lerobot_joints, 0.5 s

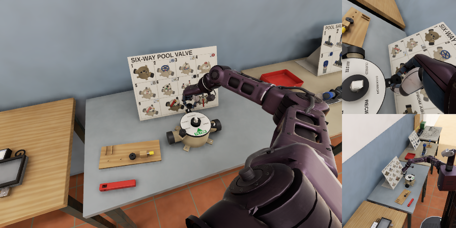R joints 26 73 -33 80 98 -51 -40, 473 -427 942, 0 -1 -100, 87 49 -1, 11, tips 13 22 104, 13 54 106, 6 38 52, -9 35 47, -18 35 43. Torso joints 743. Base. Camera 113 -52 1462, 53 -40 -75, -61 -79 0
{"j1.pos": 26.1, "j2.pos": 72.7, "j3.pos": -33.3, "j4.pos": 79.8, "j5.pos": 98.0, "j6.pos": -50.8, "j7.pos": -39.7, "grip.pos": 14, "thumb_x.pos": 12.6, "thumb_y.pos": 22.2, "thumb_z.pos": 104.1, "index_x.pos": 12.5, "index_y.pos": 54.5, "index_z.pos": 105.6, "middle_x.pos": 5.8, "middle_y.pos": 37.9, "middle_z.pos": 52.4, "ring_x.pos": -8.7, "ring_y.pos": 35.2, "ring_z.pos": 47.2, "little_x.pos": -18.2, "little_y.pos": 34.7, "little_z.pos": 43.1, "t1.pos": 743.2, "forward.pos": 0.0, "left.pos": 0.0, "turn_left.pos": 0.0}

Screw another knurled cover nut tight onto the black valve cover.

{"j1.pos": 25.8, "j2.pos": 71.7, "j3.pos": -33.6, "j4.pos": 78.9, "j5.pos": 97.5, "j6.pos": -50.2, "j7.pos": -40.2, "grip.pos": 0, "thumb_x.pos": 13.4, "thumb_y.pos": 36.4, "thumb_z.pos": 100.4, "index_x.pos": 14.6, "index_y.pos": 40.3, "index_z.pos": 101.4, "middle_x.pos": 5.8, "middle_y.pos": 38.0, "middle_z.pos": 52.3, "ring_x.pos": -8.9, "ring_y.pos": 35.3, "ring_z.pos": 47.0, "little_x.pos": -17.8, "little_y.pos": 34.7, "little_z.pos": 43.1, "t1.pos": 743.2, "forward.pos": -0.2, "left.pos": 0.1, "turn_left.pos": 0.0}
